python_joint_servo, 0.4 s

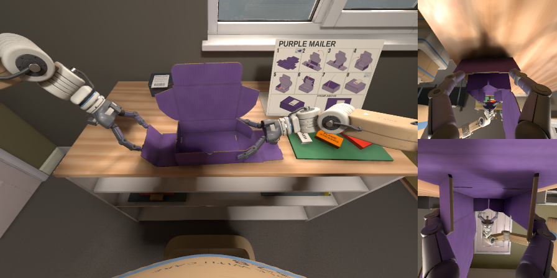R joints 79 41 -99 79 -19 43 -35, 466 -100 50, 0 93 -37, -100 0 0, 126, tips 0 -86 139, 0 82 140. L joints 102 46 -100 85 -64 30 -42, 455 231 77, 0 -53 -85, 100 2 -1, 84, tips 0 50 145, 0 -51 147. Torso joints 389. Base. Head 0 50. Camera 110 -2 473, 64 0 -77, 0 -100 0
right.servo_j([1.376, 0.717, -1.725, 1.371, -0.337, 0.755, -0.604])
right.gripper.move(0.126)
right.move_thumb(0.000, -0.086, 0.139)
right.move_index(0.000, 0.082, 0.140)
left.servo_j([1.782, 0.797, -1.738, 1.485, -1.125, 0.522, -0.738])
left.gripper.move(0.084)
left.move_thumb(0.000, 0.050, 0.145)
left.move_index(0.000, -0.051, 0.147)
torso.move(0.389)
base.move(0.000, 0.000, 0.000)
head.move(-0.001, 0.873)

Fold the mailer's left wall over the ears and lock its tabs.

right.servo_j([1.368, 0.714, -1.718, 1.388, -0.331, 0.726, -0.592])
right.move_thumb(0.000, -0.072, 0.145)
right.move_index(0.000, 0.059, 0.149)
left.servo_j([1.784, 0.833, -1.765, 1.529, -1.148, 0.439, -0.742])
left.gripper.move(0.065)
left.move_index(0.000, -0.042, 0.148)
head.move(-0.004, 0.872)
